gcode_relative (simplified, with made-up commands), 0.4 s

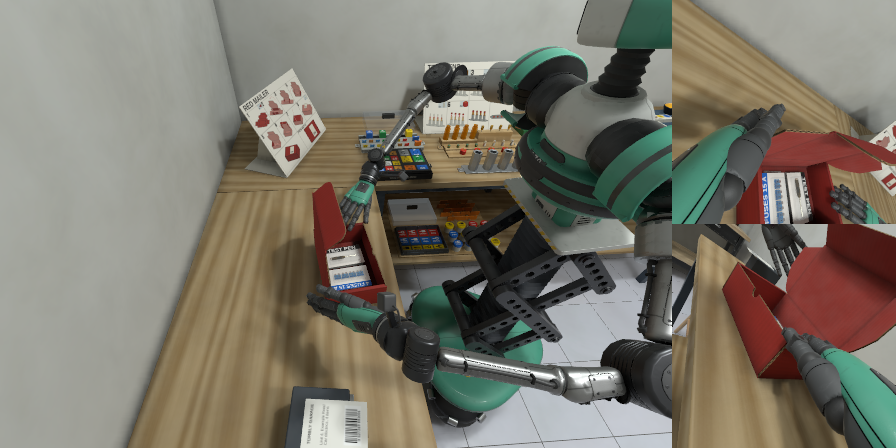R 495 -141 15, 19 31 -93, 50 78 36, 30, tips 57 104 74, 26 143 98, 4 154 101, -17 143 100, -40 123 86. L 549 182 163, -11 -97 -21, -92 3 39, 29, tips 55 -104 74, 27 -143 97, 5 -153 102, -17 -145 97, -39 -121 88. Base. Camera 611 577 713, -5 -72 -69, -100 7 -1

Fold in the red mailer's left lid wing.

T1 G91 G1 X0.0 Y0.0 Z0.0 A0.0 B0.0 C0.0 S14.9
T1 M100 (thumb) -1.2 -0.3 -0.1
T1 M100 (index) 0.9 1.3 -1.2
T1 M100 (middle) 0.9 -1.1 1.1
T1 M100 (ring) -0.3 0.5 -2.4
T2 G91 G1 X-25.9 Y-26.4 Z-6.9 A-0.4 B-3.8 C10.5 S29.4
